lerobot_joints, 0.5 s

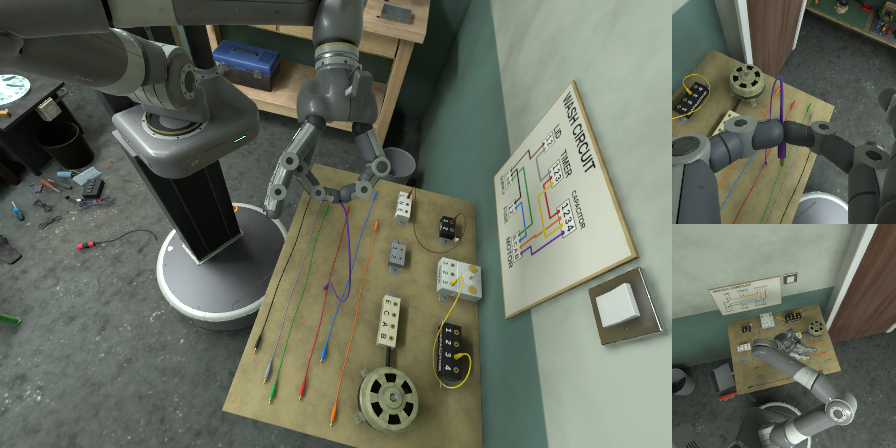R joints 55 51 111 126 134 -128 62, 547 22 403, 59 -48 -66, -58 -81 8, 0, tips 0 -12 157, 30 95 176, 0 7 160, -30 97 176. Torso joints 771. Base. Camera 706 -200 760, -31 45 -84, 71 70 11
{"j1.pos": 55.3, "j2.pos": 50.7, "j3.pos": 111.4, "j4.pos": 125.8, "j5.pos": 134.2, "j6.pos": -128.1, "j7.pos": 62.4, "grip.pos": 0, "thumb_x.pos": 0.0, "thumb_y.pos": -12.1, "thumb_z.pos": 157.4, "index_x.pos": 30.3, "index_y.pos": 95.0, "index_z.pos": 175.5, "middle_x.pos": 0.0, "middle_y.pos": 7.0, "middle_z.pos": 159.9, "ring_x.pos": -30.3, "ring_y.pos": 97.3, "ring_z.pos": 175.7, "t1.pos": 771.3, "forward.pos": 0.0, "left.pos": 0.0, "turn_left.pos": 0.0}

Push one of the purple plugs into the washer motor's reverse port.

{"j1.pos": 46.0, "j2.pos": 64.4, "j3.pos": 94.9, "j4.pos": 129.4, "j5.pos": 108.0, "j6.pos": -127.3, "j7.pos": 64.5, "grip.pos": 0, "thumb_x.pos": 0.0, "thumb_y.pos": -1.1, "thumb_z.pos": 150.4, "index_x.pos": 30.3, "index_y.pos": 94.8, "index_z.pos": 175.7, "middle_x.pos": 0.0, "middle_y.pos": -11.0, "middle_z.pos": 147.7, "ring_x.pos": -30.3, "ring_y.pos": 97.7, "ring_z.pos": 175.5, "t1.pos": 771.2, "forward.pos": 0.0, "left.pos": 0.0, "turn_left.pos": 0.0}
